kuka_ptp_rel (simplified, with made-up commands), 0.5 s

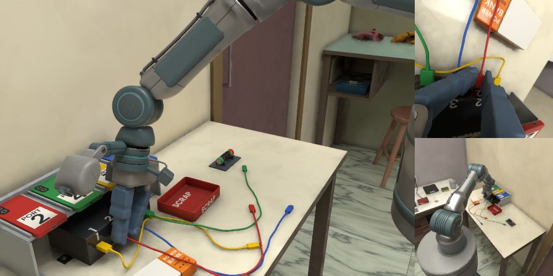R joints -48 69 63 26 38 18, 481 596 39, -7 33 -94, -17 93 33, 14. Torso joints 305. Camera -64 947 526, 61 -67 -41, -74 -67 -1

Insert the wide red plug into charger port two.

PTP_REL {A1 -0.08, A2 -0.12, A3 0.19, A4 0.01, A5 0.49, A6 0.18}
GRIP(8.4)
